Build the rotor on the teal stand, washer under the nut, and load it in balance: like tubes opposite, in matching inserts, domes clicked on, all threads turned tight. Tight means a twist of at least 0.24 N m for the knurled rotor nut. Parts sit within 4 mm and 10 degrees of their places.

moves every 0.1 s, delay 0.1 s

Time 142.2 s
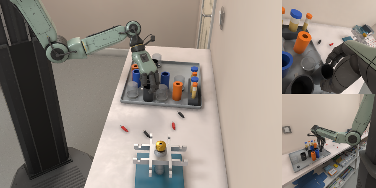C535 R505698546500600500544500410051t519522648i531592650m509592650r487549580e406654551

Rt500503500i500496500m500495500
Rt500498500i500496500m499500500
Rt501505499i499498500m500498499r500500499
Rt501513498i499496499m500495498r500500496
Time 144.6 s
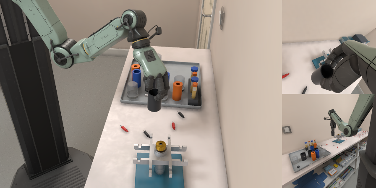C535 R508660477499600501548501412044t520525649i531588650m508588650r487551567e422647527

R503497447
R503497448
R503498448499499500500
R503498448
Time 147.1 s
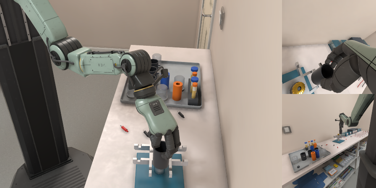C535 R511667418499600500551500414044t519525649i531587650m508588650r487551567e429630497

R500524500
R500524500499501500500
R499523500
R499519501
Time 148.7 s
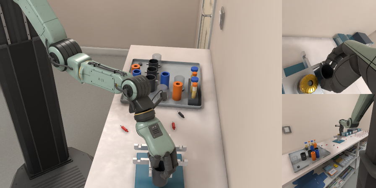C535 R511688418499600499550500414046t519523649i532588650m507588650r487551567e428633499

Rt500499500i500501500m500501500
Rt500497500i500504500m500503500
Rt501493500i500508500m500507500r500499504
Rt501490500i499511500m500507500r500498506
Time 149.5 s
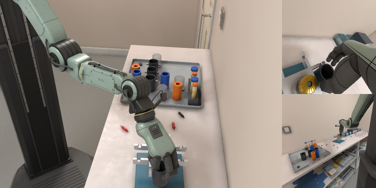C535 R511688417499600499550500414063t519515648i530598650m508597650r487549577e428633499

hold
hold
Rt499504501
R500497500t499506501
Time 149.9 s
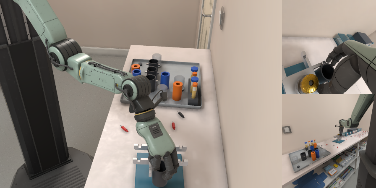C535 R511688418499600499550500414069t520509648i531597650m509597650r487549579e428633499

R500487501t499507500
R500476504500499500500t500504500
R500465512500496500500
R499461523501493500500
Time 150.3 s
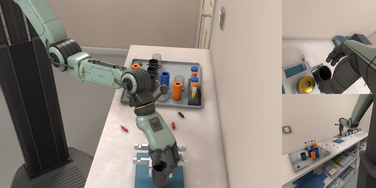C535 R511678420499600499553499415062t520516649i531597650m509597650r487549579e427634500

R499470536501490500500
R499483547500487500500
R499497553500486501500
R500504555501485501500
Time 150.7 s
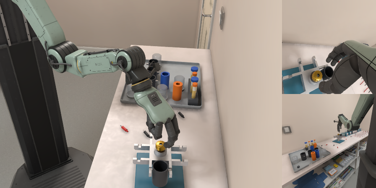C535 R510670439500600498567499426062t520516649i531597650m509597650r487549579e423641509

R500508556501485501500
R499508555501485500500
R499508555502485500500
R499508555501485500500
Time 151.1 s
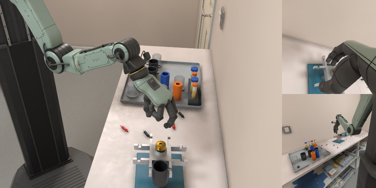C535 R511672460500600498580499440062t520516649i531597650m509597650r487549579e417646517

R500509555501485500500
R500509555501485500500
R499508555501485501500
R499508555501485501500
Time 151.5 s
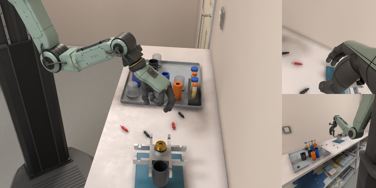C535 R511676487500600498593500462062t520516649i531597650m509597650r487549579e409652529

R499508555501485500500
R499508555502485500500
R500508554501485500500
R500508554501485500500
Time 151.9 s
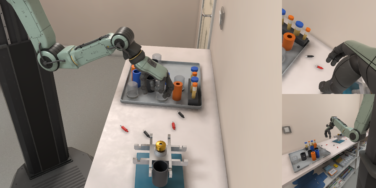C535 R511679508500600499598500481062t520516649i531597650m509597650r487549579e405654534

R499508554501485500500
R499507554501485500500
R499507555501485500500
R500508555501485500500
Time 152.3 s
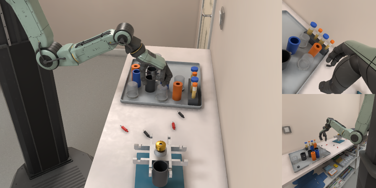C535 R511682532500600499600500504062t520516649i531597650m509597650r487549579e401655540

R500508554501485500500
R500507554501485500500
R499507554502485500500
R499507554501485500500
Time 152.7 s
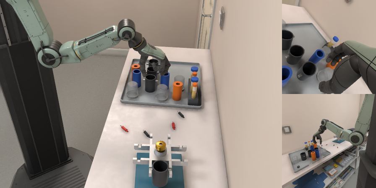C535 R511686560500600499595500530062t520516649i531597650m509597650r487549579e401655545

R500507553501486500500
R500507550501487500500
R500505539501489500500
R500503528501492500500
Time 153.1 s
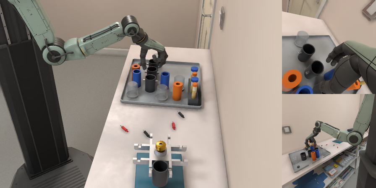C535 R511689579500600499589501546062t520516649i531597650m509597650r487549579e404655548

R500502514501496500500
hold
R500500500
hold
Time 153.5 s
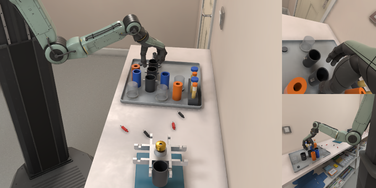C535 R511690585500600499586500551062t520516649i531597650m509597650r487549579e406654549

R500501500
R500508499501500500500
R500516499
R500520499
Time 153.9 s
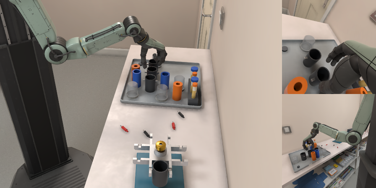C535 R511693584500600500586500551062t520516649i531597650m509597650r487549579e405654549

R500518500
R500511500
hold
hold
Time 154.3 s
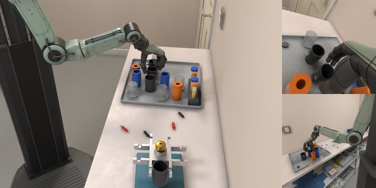C535 R511698584500600501586500551062t520516649i531597650m509597650r487549579e404655549

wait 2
Rt500501500i500498500m500498500
Rt500504500i500495500m500495500
Rm500495500
Rt500504500i500495500m500495500
Rt500504500i500495500m500495500
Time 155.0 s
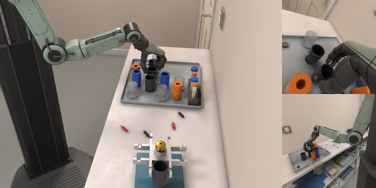C535 R511698584500600501586500551054t520519649i531592650m508592650r487549579e404655549

Rt500504500i500495500m500495500
Rt500504500i500496500m500495500
Rt499500500i500501500m500499500
Rt500507499i500498500m500497499r500500499
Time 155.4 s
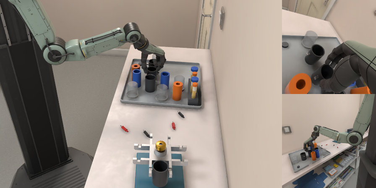C535 R511698584500600501586500551047t520522649i531587650m508588650r487549579e404655549

Rt501514498i499495499m499494498r500500496
R500498500t501519496i499492498m499491497
R500488500r500500496
R500475500t501518496i499491498m500490497r500500497
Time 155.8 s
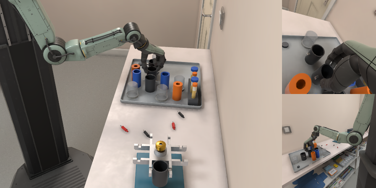C535 R511698584500600501586500551044t520524649i530587649m508587650r487549576e404655549

R500461498r500500497
R500452495r500501497
R500453484r500501497
R501458471
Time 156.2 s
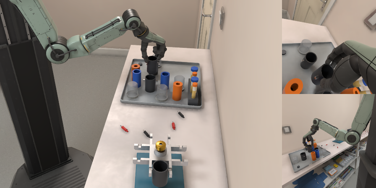C535 R511678581501600501586499551044t520524648i530587649m508587650r487550571e408653549

R501468459500499501500r500501497
R501478451
R502487447
R502493446499499500500r500501499
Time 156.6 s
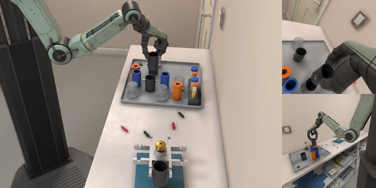C535 R511668564500600501586499552044t520524648i530587649m508587650r487550568e412652545

R501496446
R501496446500499500500
R501496446500499501500
R502497446499499501500
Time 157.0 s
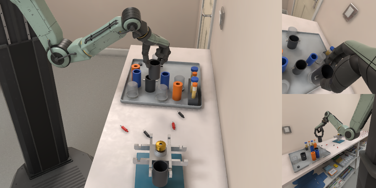C535 R511666538500600501584499553044t520524648i530587649m508587650r487551568e415650534

R502497446
R501497447
R501496447499499500500
R501496446
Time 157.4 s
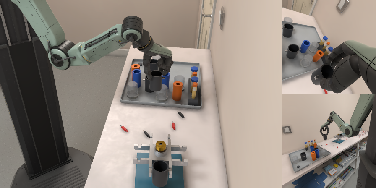C535 R512664514500600500584500555044t520524648i530587649m508587650r487551568e420647524

R502496446500499500500
R502496447
R501496447
R501496447499499500500
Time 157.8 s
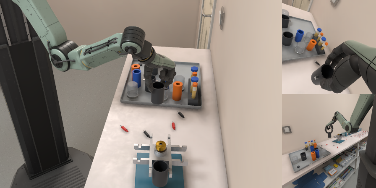C535 R512663490500600501583499556044t520524648i530587649m508587650r487551568e424641512

R501496447
R501496447
R502496448499499500500
R501496451
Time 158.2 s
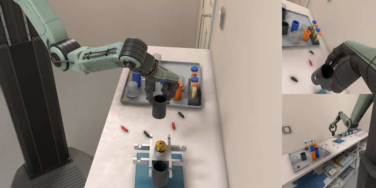C535 R512662469500600501582500557044t520524648i530587649m508587650r487551568e428634502

R501496461
R500497473
R500498487
hold
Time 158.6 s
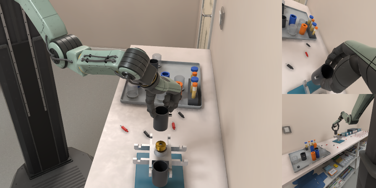C535 R513661453500600501582500557044t520524648i530587649m508587650r487551568e431624490

R500499501
hold
R500501500
R500508500
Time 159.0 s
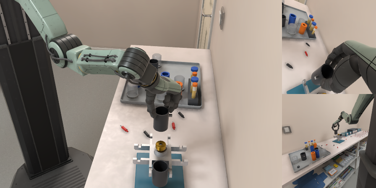C535 R513661454500600500582500557044t520524648i530587649m508587650r487551568e431624490

R500516500500499499500
R500523500
R500526500
R500526500
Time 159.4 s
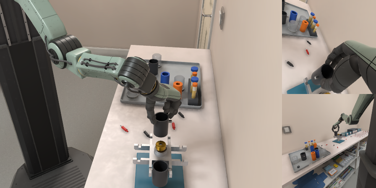C535 R513669454501600500581499558044t520524648i530587649m508587650r487551568e430625491

R500524500
R499525500
R499525500
R500520500
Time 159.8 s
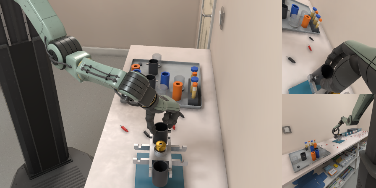C535 R513682454501600500581499558044t520524648i530587649m508587650r487551568e429627492

R500514500
R500512500
R500512500
R500506500
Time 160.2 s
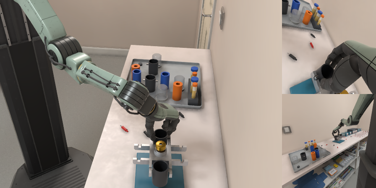C535 R513688453501600500581499558044t520524648i530587649m508587650r487551568e429627492

R500502500499500500500
Rt500517497
hold
R500500500500500500500
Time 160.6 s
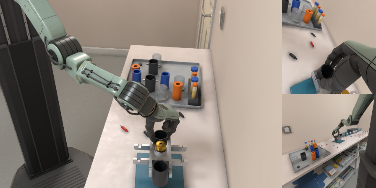C535 R513688453500600499581500558044t520524648i530587649m508587650r487551568e430627492

hold
hold
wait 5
Ri499491499
Rt500508499i500496500m500495499
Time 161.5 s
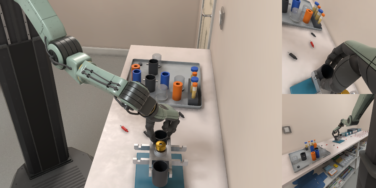C535 R513688454500600499582500558044t519524648i530587649m508587650r487551568e430627492

R500501500t500499500i500501500m500500501
R500502500501500499500m500501500
hold
Rt500500499i500501500m500501500
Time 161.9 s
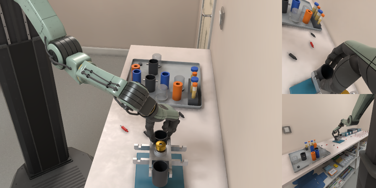C535 R513688453501600500582499558048t519522648i531589650m508589650r487551568e429627492

Rt500499500i500502500m500502500
Rt500495500i500506500m500506500r500499501
Rt500492501i500508500m500510500r500498506
Rt500491500i500505500m500509499r500497508
Rt500492500r500498508
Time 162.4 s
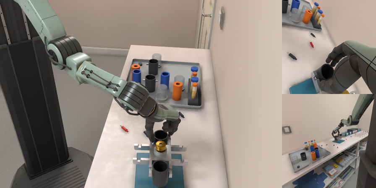C535 R513688454501600500582499558061t519517648i531596650m508598650r487549573e429627492

Rt500494500m501500500r500500506
Rm500498501
Rt501497501r500500502
Ri500501500
Rt501502500i500499500
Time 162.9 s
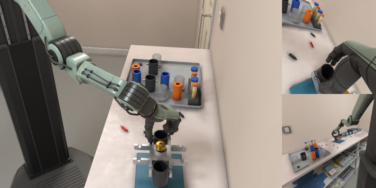C535 R513688454501600500582499558066t519512649i531596650m508598650r487548579e429627492

R499501499t501508500i500497500m500497499r500500499
R499495502r500500497
R499485506500499500500
R499481518500498500500t499498500i500503500m500501500r500500502
R498485533500496500500t499496500r500500503
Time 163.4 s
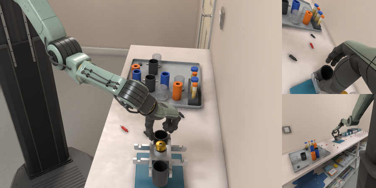C535 R513684455501600500581499559056t520520649i531593650m508595649r487548577e428629495

R497494546500495500500
R497501553500494501500
R497505555501494501500
R497506554501494500500
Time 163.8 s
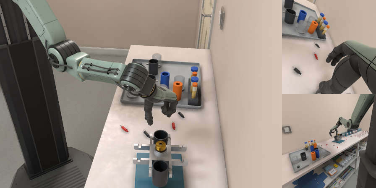C535 R512681473501600499577500564062t519516649i531597650m508597649r487548580e426637504

R497506554501493500500
R497505554501493501500
R497505554500494501500
R497505553500494500500
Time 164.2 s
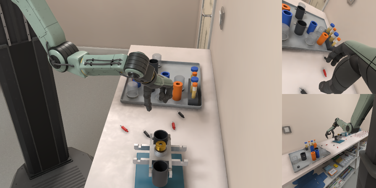C535 R511684497501600499570500571062t519516649i531597650m508597649r487548580e422644516

R497506553501494500500
R497506553501494500500
R497505554501494500500
R497505553501494500500
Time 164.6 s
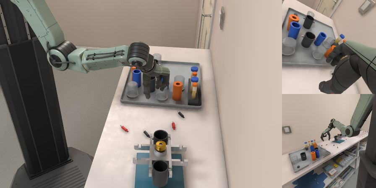C535 R510686523500600499563501578062t519516649i531597650m508597649r487548580e417649529

R497505553501493500500
R497505554501493500500
R497505553501494500500
R497505551500495500500
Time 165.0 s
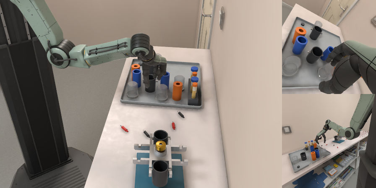C535 R509688544500600499555501583062t519516649i531597650m508597649r487548580e415651535

R497504543500495500500
R498503532501496500500
R499502519
R499501507501499500500
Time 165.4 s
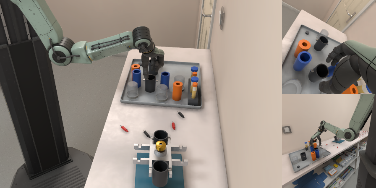C535 R508690563500600499549501587062t519516649i531597650m508597649r487548580e414651541

hold
hold
R500501499
R501507499
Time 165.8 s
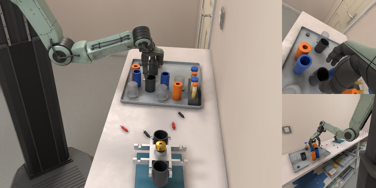C535 R508690565500600499549501587062t519516649i531597650m508597649r487548580e414651542

R502514499501501500500
R502518500
R500517500
R500510500
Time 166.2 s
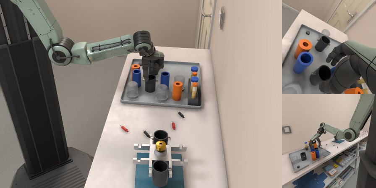C535 R509697565500600500549500587062t519516649i531597650m508597649r487548580e413652542

hold
hold
hold
Rt500503500i500498500m500499500
Rt500506500i500495500m500496500
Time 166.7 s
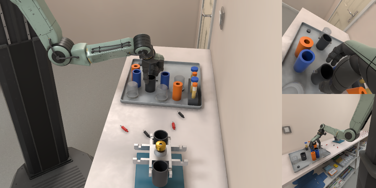C535 R508698565500600500549500587061t519516649i531596650m508597649r487548580e413652542

hold
Rt500504500i500495500m500496500
Rt500504500i500496500m500496500
Ri500496501m500496501
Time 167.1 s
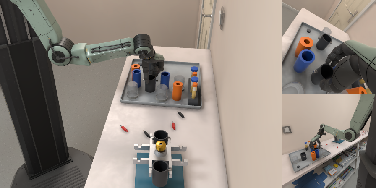C535 R508698565500600500549500587050t519522649i531590650m508591649r487548580e413652542

Rt500499499i500496500m500496500
Rt500499500i500501500m500495500
Rm500495500
Ri500499500m501500500
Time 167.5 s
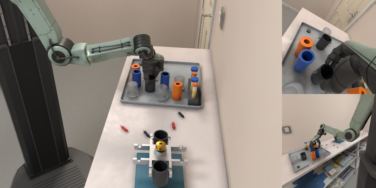C535 R509698565500600500549500587049t519520649i531590650m508587650r487548580e413652542

Rt501508499i500495499m500498499r500500499
Rt501515498i499492499m500495498r500500496
R500498500t501519496i499491498m499492497
R500488500t501517497r500500496
